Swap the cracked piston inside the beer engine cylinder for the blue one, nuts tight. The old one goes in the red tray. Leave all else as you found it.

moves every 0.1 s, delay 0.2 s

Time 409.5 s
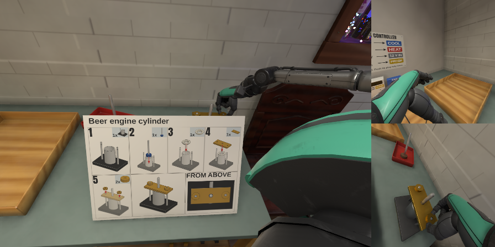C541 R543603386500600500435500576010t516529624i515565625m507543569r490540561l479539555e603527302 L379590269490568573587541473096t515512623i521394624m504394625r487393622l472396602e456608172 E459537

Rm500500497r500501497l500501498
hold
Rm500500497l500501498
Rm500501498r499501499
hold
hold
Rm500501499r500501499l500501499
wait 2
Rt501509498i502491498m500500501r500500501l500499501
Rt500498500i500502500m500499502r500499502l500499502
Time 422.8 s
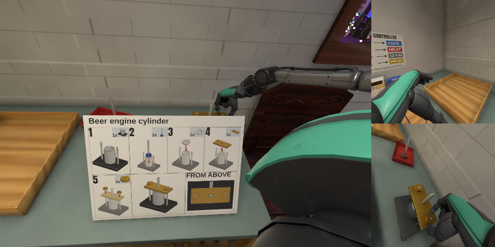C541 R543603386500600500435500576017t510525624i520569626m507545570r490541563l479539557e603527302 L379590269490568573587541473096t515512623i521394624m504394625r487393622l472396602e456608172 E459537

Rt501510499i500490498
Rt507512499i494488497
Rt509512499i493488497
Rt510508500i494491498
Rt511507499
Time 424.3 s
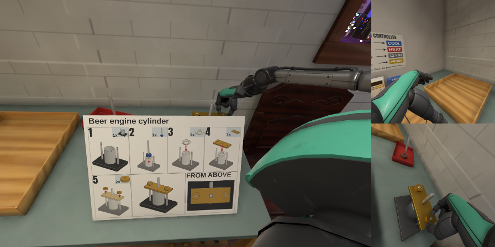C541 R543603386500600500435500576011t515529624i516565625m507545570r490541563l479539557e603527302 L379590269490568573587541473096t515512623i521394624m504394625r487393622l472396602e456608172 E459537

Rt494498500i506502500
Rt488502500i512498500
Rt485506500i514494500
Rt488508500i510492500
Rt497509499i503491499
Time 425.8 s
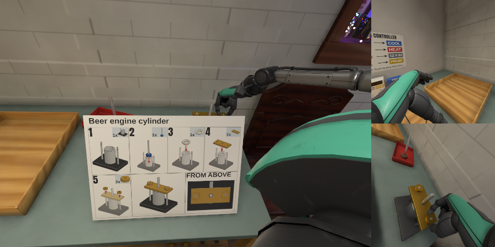C541 R543603386500600500435500576008t507531624i523563626m507545570r490541563l479539557e603527302 L379590269490568573587541473096t515512623i521394624m504394625r487393622l472396602e456608172 E459537

Ri497488496
Rt503499500i497501500
Rt502496500i499504500
Rt501495500i500504500
Rt497497500i504502500
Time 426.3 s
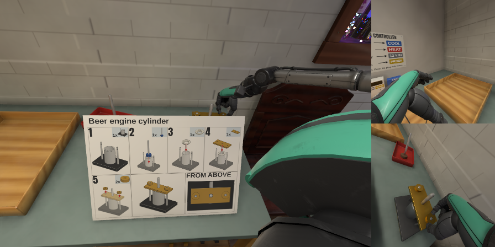C541 R543603386500600500435500576012t515528624i515566626m507545570r490541563l479539557e603527302 L379590269490568573587541473096t515512623i521394624m504394625r487393622l472396602e456608172 E459537

Rt490500500i509499500
Rt485505500i514495500
Rt486508500i513493500
Rt493509499i506492499
Rt503511499i499490498
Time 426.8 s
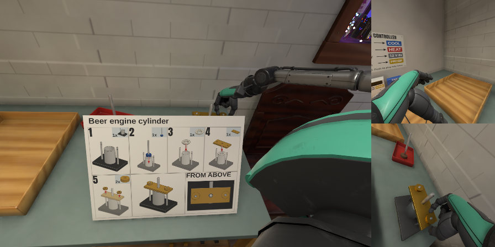C541 R543603386500600500435500576014t504527624i527567626m507545570r490541563l479539557e603527302 L379590269490568573587541473096t515512623i521394624m504394625r487393622l472396602e456608172 E459537

Rt509513499i494487497
Rt511508499i494490497
hold
Rt510507499i494491497
Rt511508498i494491496
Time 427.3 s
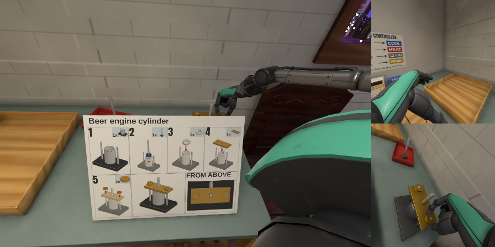C541 R543603386500600500435500576002t502535624i529560626m507545570r490541563l479539557e603527302 L379590269490568573587541473096t515512623i521394624m504394625r487393622l472396602e456608172 E459537

Rt512508497i493491496
Rt513509497i493491496
Rt513510497i493490496
Rt512511496
Rt510513496i496488496
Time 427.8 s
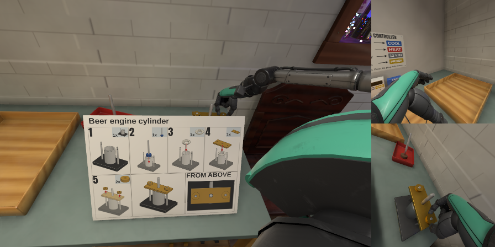C541 R543603386500600500435500576009t507531624i522564626m507545570r490541563l479539557e603527302 L379590269490568573587541473096t515512623i521394624m504394625r487393622l472396602e456608172 E459537

Rt505500500i496500500
Rt503498500i497502500
Rt502496500i499504500
Rt499496499i502503499
Rt493498500i508501500
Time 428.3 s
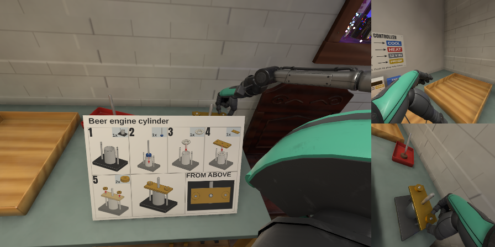C541 R543603386500600500435500576014t515528624i515568626m507545570r490541563l479539557e603527302 L379590269490568573587541473096t515512623i521394624m504394625r487393622l472396602e456608172 E459537

Rt487503500i513497500
Rt485507500i514493500
Rt490509500i509492500
Rt499510499i502491499
Rt507512499i495488498
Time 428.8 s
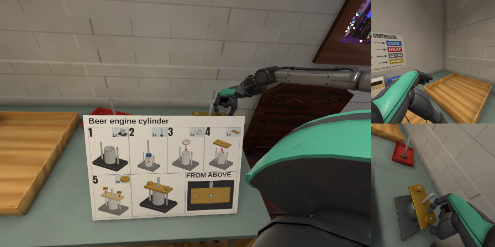C541 R543603386500600500435500576011t501529624i529565626m507545570r490541563l479539557e603527302 L379590269490568573587541473096t515512623i521394624m504394625r487393622l472396602e456608172 E459537

Rt510512498i493487496
Rt511508499i494490497
Rt510507499
Rt511507498i494491496
Rt511508498i493491496
Rt513508497i493491496
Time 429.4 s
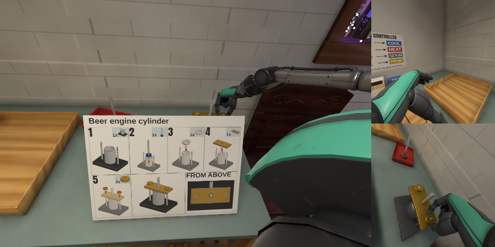C541 R543603386500600500435500576003t502535624i528560626m507545570r490541563l479539557e603527302 L379590269490568573587541473096t515512623i521394624m504394625r487393622l472396602e456608172 E459537

Rt513510497i494490496
Rt513511496i494489496
Ri495488496
Rt510513496
Rt504499500i497501500
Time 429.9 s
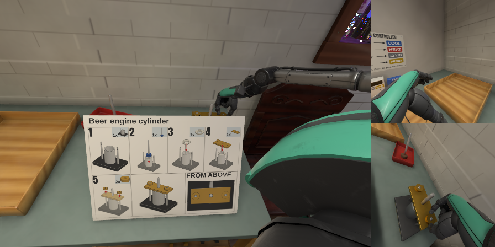C541 R543603386500600500435500576011t510530624i519565626m507545570r490541563l479539557e603527302 L379590269490568573587541473096t515512623i521394624m504394625r487393622l472396602e456608172 E459537

Rt503496500i499504500
Rt501496500
Rt496497500i505502500
Rt489501500i511498500
Rt485505500i515495500
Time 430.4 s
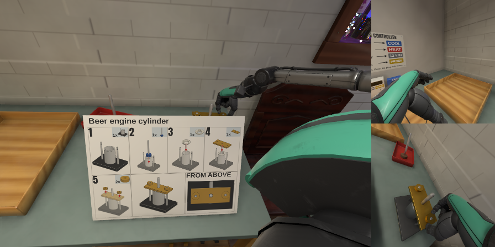C541 R543603386500600500435500576016t515526624i515569626m507545570r490541563l479539557e603527302 L379590269490568573587541473096t515512623i521394624m504394625r487393622l472396602e456608172 E459537

Rt486508500i512493500
Rt495509499i505492499
Rt504512499i497489498
Rt510513498i493487496
Rt511508499i493490497
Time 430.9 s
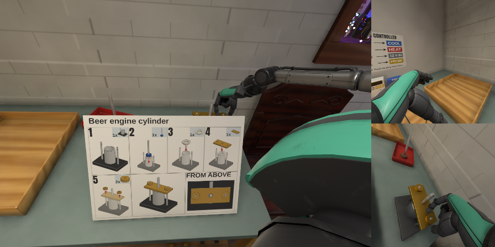C541 R543603386500600500435500576007t499532624i531563626m507545570r490541563l479539557e603527302 L379590269490568573587541473096t515512623i521394624m504394625r487393622l472396602e456608172 E459537

hold
Rt510507499i494491497
Rt511508498i494491496
Rt512508497i493491496
Rt513509497i494490496
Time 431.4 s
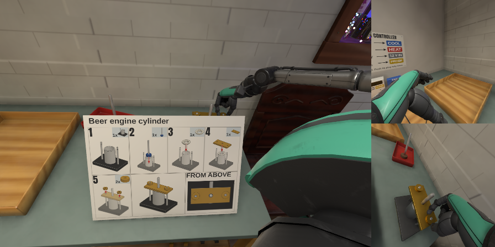C541 R543603386500600500435500576004t503534624i527561626m507545570r490541563l479539557e603527302 L379590269490568573587541473096t515512623i521394624m504394625r487393622l472396602e456608172 E459537

Rt513510496i494489496
Rt512512496i495488496
Rt511513496
Rt505500500i497500500
Rt503497500i498503500
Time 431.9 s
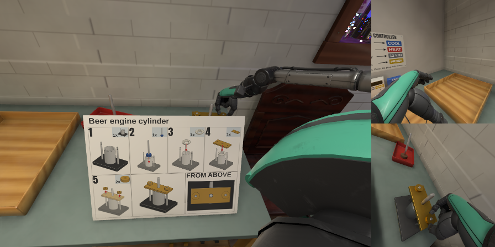C541 R543603386500600500435500576011t510529624i518565626m507545570r490541563l479539557e603527302 L379590269490568573587541473096t515512623i521394624m504394625r487393622l472396602e456608172 E459537

Rt502496500i499504500
Rt498497500i503503500
Rt492499500i509500500
Rt486504500i514496500
Rt485507500i513493500
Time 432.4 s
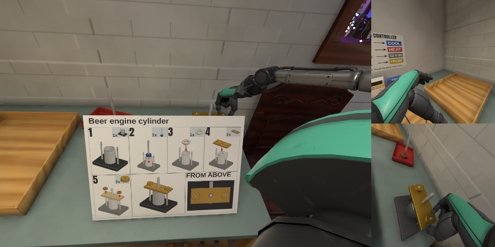C541 R543603386500600500435500576017t515525624i515569626m507545570r490541563l479539557e603527302 L379590269490568573587541473096t515512623i521394624m504394625r487393622l472396602e456608172 E459537

Rt492508499i508492499
Rt501510499i500490498
Rt508513499i494488497
Rt510512499i493487497
Rt510508499i494491497
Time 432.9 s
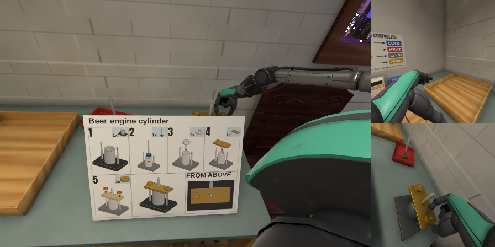C541 R543603386500600500435500576005t500533623i531561625m507545570r490541563l479539557e603527302 L379590269490568573587541473096t515512623i521394624m504394625r487393622l472396602e456608172 E459537

hold
Rt511507498i494491496
Rt512508498i494491496
Rt513508497i493491496
Rt513509497i493490496
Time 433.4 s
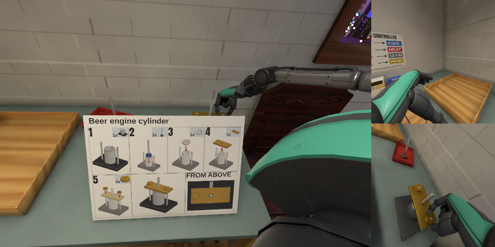C541 R543603386500600500435500576004t503534624i527561626m507545570r490541563l479539557e603527302 L379590269490568573587541473096t515512623i521394624m504394625r487393622l472396602e456608172 E459537

Rt513511496i494489496
Rt512512496i496488496
Ri498487496
Rt505509497i499491497
Rt503501499i499499499
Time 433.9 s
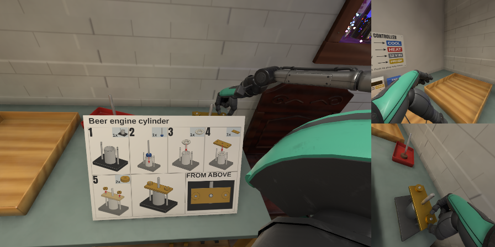C541 R543603386500600500435500576011t512529624i517565626m507545570r490541563l479539557e603527302 L379590269490568573587541473096t515512623i521394624m504394625r487393622l472396602e456608172 E459537

Rt502496500i499504500
hold
hold
Rt500498500
hold
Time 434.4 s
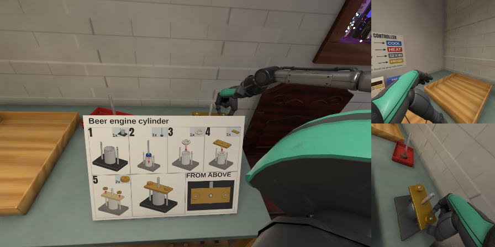C541 R543603386500600500435500576016t516526624i515569625m507545570r490541563l479539557e603527302 L379590269490568573587541473096t515512623i521394624m504394625r487393622l472396602e456608172 E459537

Rt500501500
Rt500500501m500500502r500500501
Rt499499501m499500502r500500502l500500502
Rm499500502
Rt499504500i500495500m499499503r500500502l500500503
Rt500506500
Ri500494500
Rt500505500i500499500
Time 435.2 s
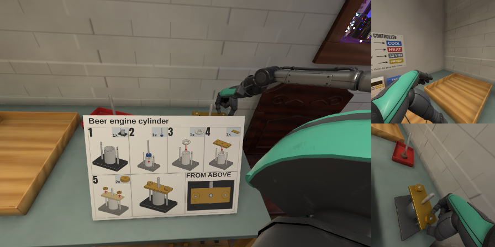C541 R543603386500600500435500576013t515527625i515568626m506543574r490540566l479539560e603527302 L379590269490568573587541473096t515512623i521394624m504394625r487393622l472396602e456608172 E459537

Rt500503499i500495499
Rt500507498i501491498m500500498r500500498l500500498
Rt501511496i502486496m500500497r500500497
Rt501511497l501500497
Rt501512497i502486496m500500497r500500497l501500497
Rm500500497r500500497
Rm500500497l500500498
Rm500500497r500500497l500500498
hold
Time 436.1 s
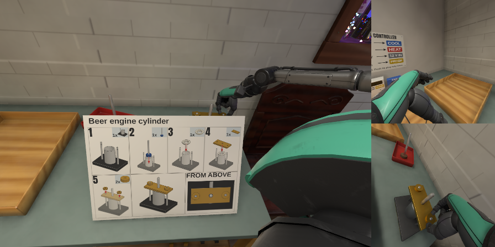C541 R543603386500600500435500576010t515529624i515565626m506543570r490540562l479540556e603527302 L379590269490568573587541473096t515512623i521394624m504394625r487393622l472396602e456608172 E459537

Rm500500497r500501497l500501498
hold
Rm500500497r499501498l500501498
hold
hold
Rm500501498r500501499l500501499
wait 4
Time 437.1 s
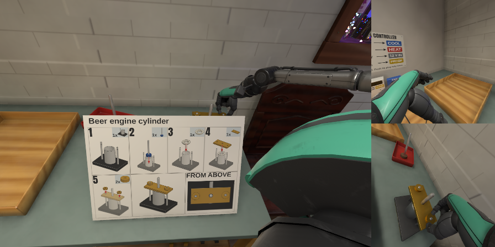C541 R543603386500600500435500576011t515529624i515566626m506544563r490542556l478542551e603527302 L379590269490568573587541473096t515512623i521394624m504394625r487393622l472396602e456608172 E459537

Rt500507498i501493498m500500501r500500501l500500501
Rt500496500i500504500m500500502r500499502
Rt499495500i501505500m500500503r500499503l500499502
Rt493497500i506503500m500500503l501499502
Rt488501500i512498500r500500502l501499502
Rt485506500i515494500m500500502r500500502
Rt489508500i511492500l500500501
Rt497510500i503491499m500500502l500500501
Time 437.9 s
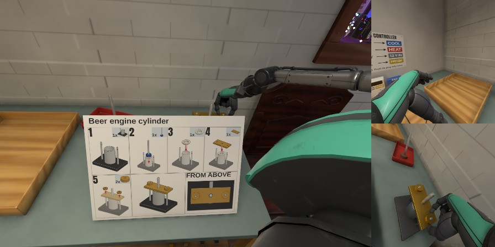C541 R543603386500600500435500576015t506526624i524568626m506544566r490541560l479541554e603527302 L379590269490568573587541473096t515512623i521394624m504394625r487393622l472396602e456608172 E459537

Rt506512499i496489498r500500501l500500501
Rt510513499i493487497
Rt511508499i494490497r500500501
Ri494491497
Rt511507499m500500501l500500501
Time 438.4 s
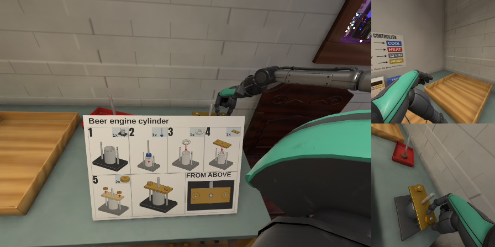C541 R543603386500600500435500576002t501535625i529560626m506544568r490541561l478541555e603527302 L379590269490568573587541473096t515512623i521394624m504394625r487393622l472396602e456608172 E459537

Rt512508498i494491496
Rt513508497i494491496
Rt513509497i493491496
Rt513510497i493490496r500500501
Rt512512496i494489496
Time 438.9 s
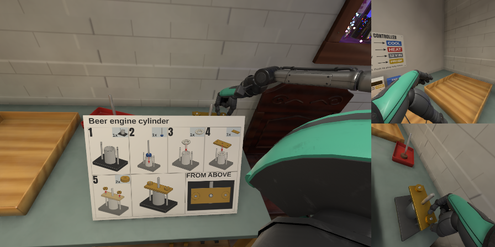C541 R543603386500600500435500576007t505532624i524563626m506544569r490541562l478541556e603527302 L379590269490568573587541473096t515512623i521394624m504394625r487393622l472396602e456608172 E459537

Rt511513496
Rt506499500i497501500
Rt504496500i499504500
Rt502496500i499505500
Rt497497500i504503500
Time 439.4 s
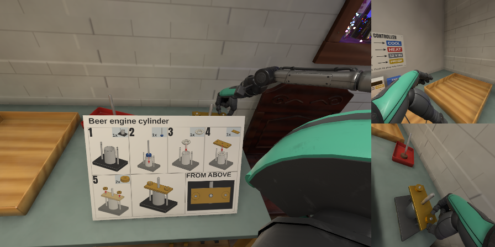C541 R543603386500600500435500576012t514528625i515566626m506544569r490541563l478541556e603527302 L379590269490568573587541473096t515512623i521394624m504394625r487393622l472396602e456608172 E459537

Rt490500500i510499500
Rt485505500i514495500
Rt486508500i513493500
Rt493509500i506492500
Rt503511499i499490498
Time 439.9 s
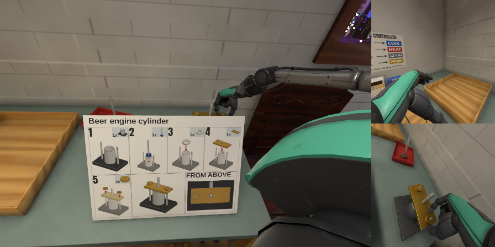C541 R543603386500600500435500576014t503527625i527567626m506544569r490541563l478541556e603527302 L379590269490568573587541473096t515512623i521394624m504394625r487393622l472396602e456608172 E459537

Rt510513499i494487497
Rt512509499i494490497
Ri494491497
Rt510507499i494491497
Rt511507498i494491496
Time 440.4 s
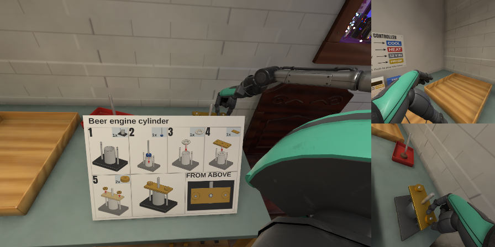C541 R543603386500600500435500576002t502536625i529560626m506544569r490541563l478541556e603527302 L379590269490568573587541473096t515512623i521394624m504394625r487393622l472396602e456608172 E459537

Rt512508498i493491496
Rt513508497i493491496
Rt514509497i494491496
Rt514511497i495490497
Ri496488497
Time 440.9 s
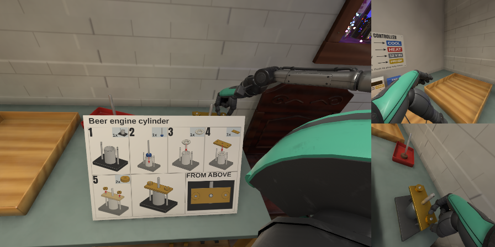C541 R543603386500600500435500576008t505532624i522563626m506544569r490541563l478541556e603527302 L379590269490568573587541473096t515512623i521394624m504394625r487393622l472396602e456608172 E459537

Rt507499500i495501500
Rt505497500i497503500
Rt504495500i499505500
Rt500496500i502503500
Rt493499500i507501500
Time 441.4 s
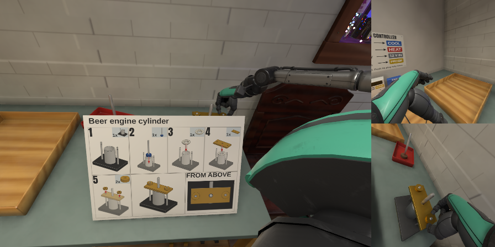C541 R543603386500600500435500576013t514528625i515568626m506544569r490541563l478541556e603527302 L379590269490568573587541473096t515512623i521394624m504394625r487393622l472396602e456608172 E459537

Rt487503500i513497500
Rt485507500i514493500
Rt490508499i510492499
Rt499510499i502491498
Rt507512499i495488497
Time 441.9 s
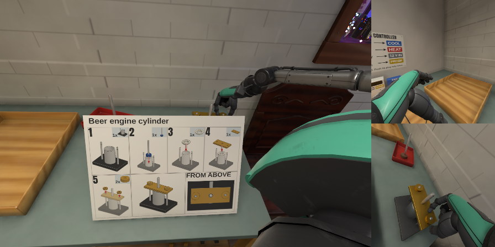C541 R543603386500600500435500576009t500530625i531564626m506544569r490541563l478541556e603527302 L379590269490568573587541473096t515512623i521394624m504394625r487393622l472396602e456608172 E459537

Rt510513499i493487497
Rt510507500i494491498
Rt510507499
Rt511507499i494492497
Rt512507498i494492496
